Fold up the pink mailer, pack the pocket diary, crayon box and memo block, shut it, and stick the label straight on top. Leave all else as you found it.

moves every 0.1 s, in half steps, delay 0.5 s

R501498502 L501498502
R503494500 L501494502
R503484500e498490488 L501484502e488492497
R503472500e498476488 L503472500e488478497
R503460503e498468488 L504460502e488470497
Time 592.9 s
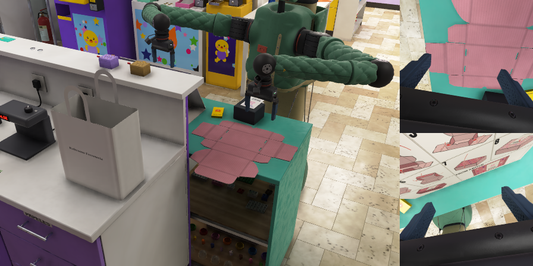C532 R453699733500600500421500561110e430662856 L561702604500600500421500561110e684664628

R503452503e497466487 L503452503e488468497
R503452500e497462487 L501452502e486464496
R503456500e497458487 L501456502e488462497
R501456502e498458488 L503458500e488462497
R501458502e498462488 L503460500e488464497
R503462500e497466487 L501462502e488468497
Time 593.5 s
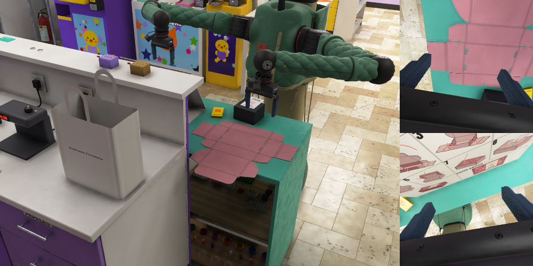C532 R453692733500600500421500561110e430655856 L561695604500600500421500561110e684658628

R503458500e497464487 L501458502e486466496
R501454502e497460487 L501456502e488462497
R503454503e498458488 L503454500e488460497
R504458502e498460488 L504458502e488464497
R503460500e497464487 L503460503e488468497
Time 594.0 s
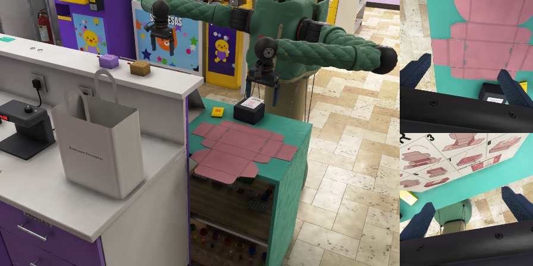C532 R453680733500600500421500561110e430644856 L561683604500600500421500561110e684647628

R501460502e497466487 L501462502e486468496
R501454502e497460487 L501454502e485462497
R503456500e497458487 L501456502e488462497
R504456502e497460487 L504456502e488462497
R503456503e497458487 L503456500e488462497
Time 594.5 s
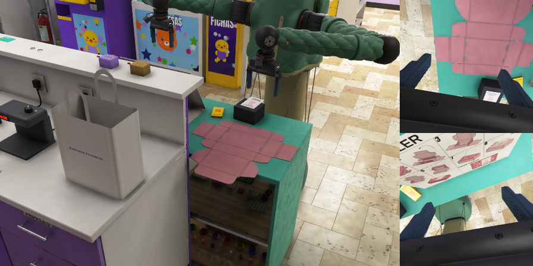C532 R453670733500600500421500561110e430634856 L561673604500600500421500561110e684636628

R501460502e498458488 L501460502e486462496
R503472500e497466487 L501472502e486470496
R503484500 L503484500e488484497
Le488500497
hold
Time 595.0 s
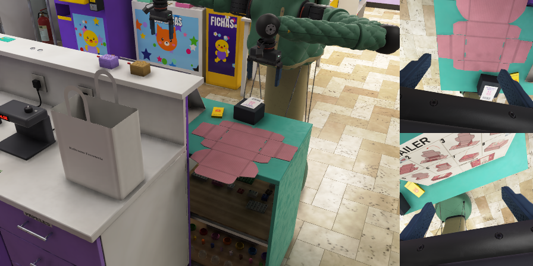C532 R453658733500600500421500561110e430622856 L561661603500600500421500561110e685625628

hold
L503496503
hold
hold
R506496501499502498500
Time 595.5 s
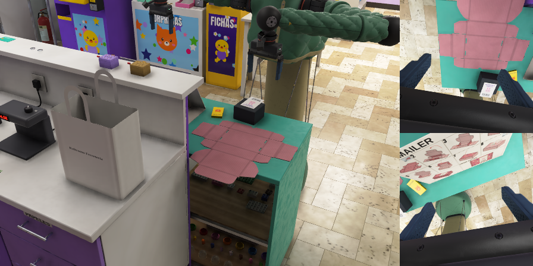C532 R453654733500600500421500561110e430618856 L561657603500600500421500561110e685620628

R512498496497502497500
R517498492495504494500
R524498488494506489500e499496486
R530498486494508487500e497498484
R537498483492510483500e497500484
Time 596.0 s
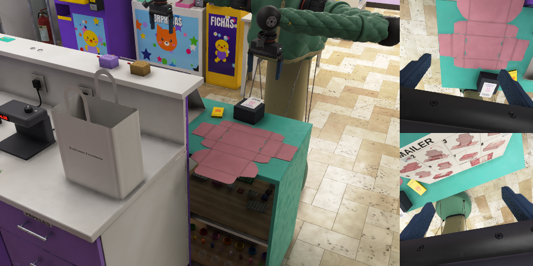C532 R453654733500600500421500561110e430618857 L561657604500600500421500561110e685620628

R543498481489512480500e497504487
R546494478490514478500e497502487
R554492475490518472500e497500484
R559488471491520469500e497500487
R563484470491522466500e497502484
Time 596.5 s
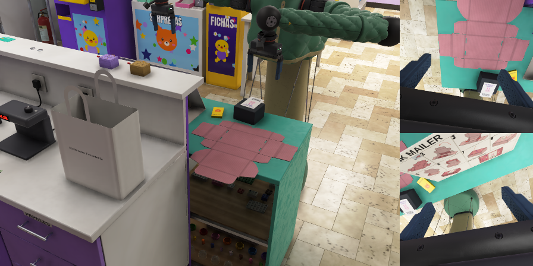C532 R460655729511599494426512566110e430618856 L561657603500600500421500561110e685620628

R566478467490526462500e497504487
R568472466492528458500e497502487
R569466465494530454500e497502487
R570458462497534451500e497502484
R563452460499536447500e497504487
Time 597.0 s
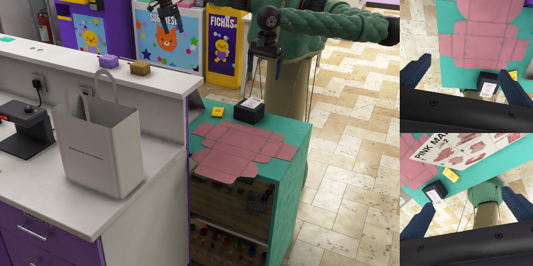C532 R472653723531594483441533574110e430617855 L561657604500600500421500561110e685620628

R559446458502538442500e497502487
R552440456505540439500e497500487
R542436456508542437500e497506484
R534432452512544432500e497504487
R520432451516546431500e497504484
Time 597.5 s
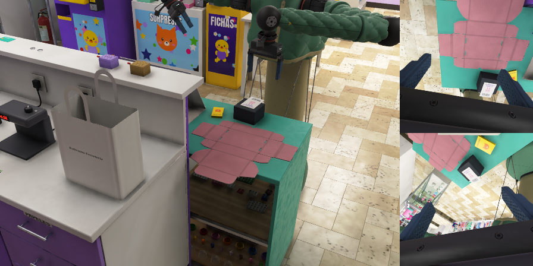C532 R491644712561571464488553584110e430617855 L561657603500600500421500561110e685620628

R506434449521546427500e497502484
R493438449523546423500e497504484
R480446449524546422500e496508485
R468456451527548422500e496510485
R454468452530548419500e496510485
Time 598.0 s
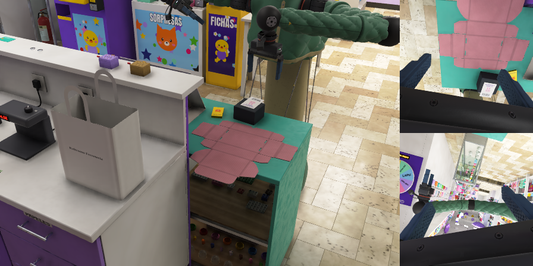C532 R501627699573535441549533581110e430616854 L561657603500600500421500561110e685620628

R444482455532548415500e496510485
R435498460533550417500
R430514467535550418500
R427528474536552417500
R428538484536552417500
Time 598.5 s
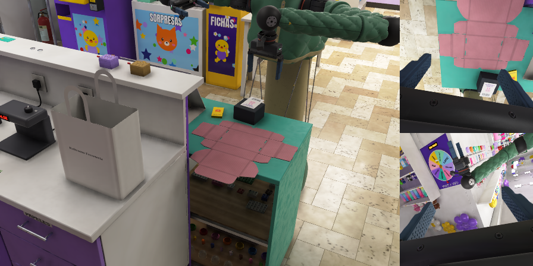C532 R496616686558506419579473555110e430616853 L561657603500600500421500561110e685620628

R428544491536554417500
R433544500534554421500
R441542509534554421500
R450536517532554425500
R462528526530552432500e503474472
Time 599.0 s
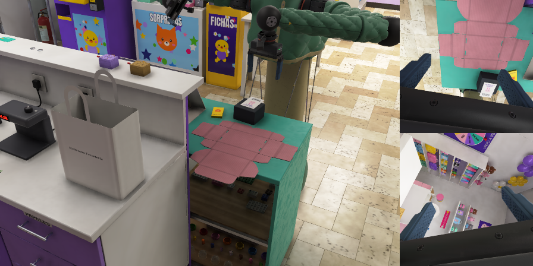C532 R477619676518505402544410503110e430615851 L561657603500600500421500561110e685620628

R474522531531550437500
R488516536529550441500
R498516542530548445500
R508514548533546448500e503472472
R514510553532546451500e504468473
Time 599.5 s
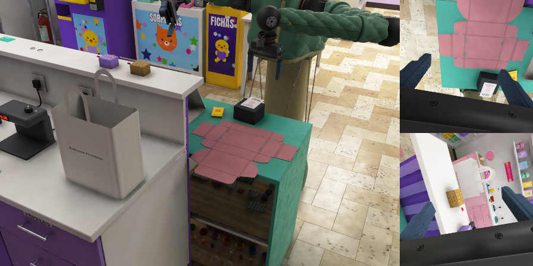C532 R460632678482539410459413471110e430612849 L561657603500600500421500561110e685620628

R522504556532542457500
R529500561533540458500
R534494562534538462500
R537490562535536467500
R539486561534534472500
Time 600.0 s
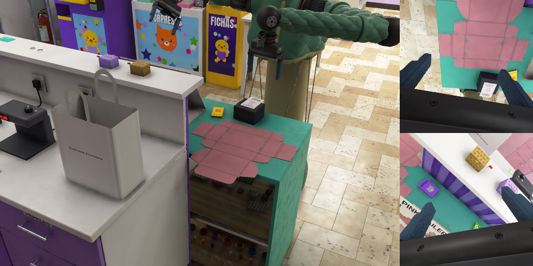C532 R459636688476570433416450479110e431605845 L561657603500600500421500561110e685620628

R539482561532530477500
R539478561531526478500
R536476558531524481500
R534472555529520485500
R533472551527518486500
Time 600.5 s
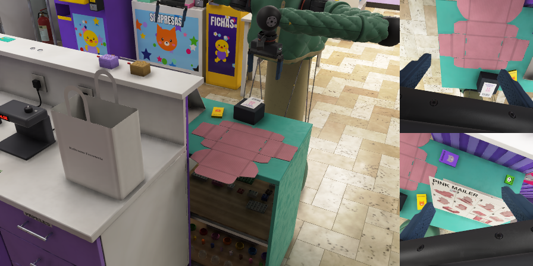C532 R467636704486593465401486503110e432599842 L561657603500600500421500561110e685620628

R530472547526516487500
R527472543524514491500
R523472538521512494500
R519474533518508493500
R517478530516506495500
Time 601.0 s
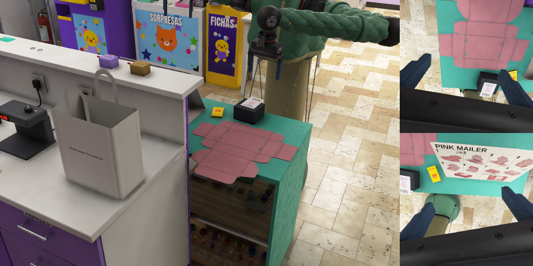C532 R476631720498600493403499524110e434594841 L561657603500600500421500561110e685620628

R514482524512506496500
R511484520510506497500
R508488514
R505492509504500499500
hold
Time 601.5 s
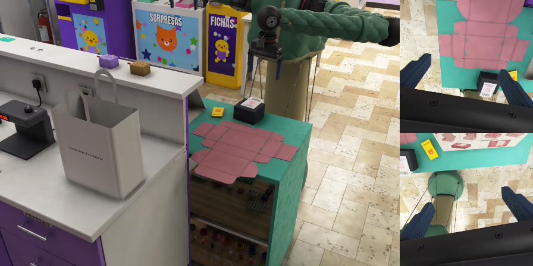C532 R482624729506599513406501535110e435591839 L561657603500600500421500561110e685620628

hold
hold
hold
R503496503
R504494505
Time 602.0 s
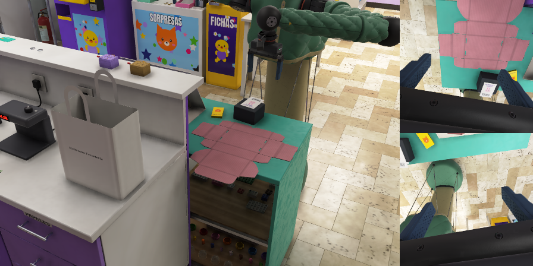C532 R484621733508598519407500538110e435589839 L561657603500600500421500561110e685620628

hold
hold
hold
B500501500
B498507499
B496514497
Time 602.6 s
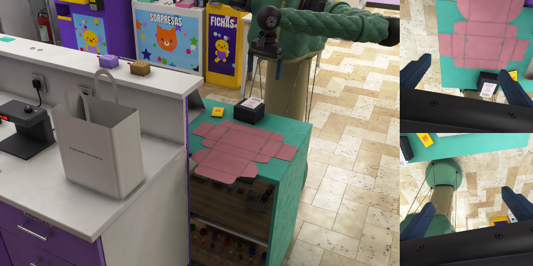C532 R484621733508598519407500538110e436589839 L561657603500600500421500561110e685620628

B495522496
B493530495
B490538494
B489543493
B488549492
B487553491
